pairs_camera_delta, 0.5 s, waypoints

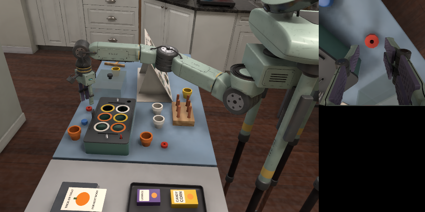R -341 -35 1177, -5 83 56, -73 -41 55, 42. Base. Camera 710, 5 -83 -55

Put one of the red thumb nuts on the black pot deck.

position x=-2 y=+35 z=+23 rotation rx=+0.5 ry=-9.9 rz=-6.6 grip=-22 | base forward=+0 left=+0 turn_left=+0.0
